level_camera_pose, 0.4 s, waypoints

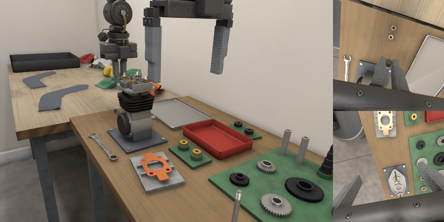R 36 73 356, 0 100 0, 84 0 55, 110. L -151 200 774, 0 100 0, 81 1 59, 12. Base. Camera 339, 1 37 93, 100 -3 0
R509518339500600500584500555110 L462550444500600500581501559012 B500500500

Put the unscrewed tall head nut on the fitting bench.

R509518339500600500583500555110 L462574443500600500581500558000
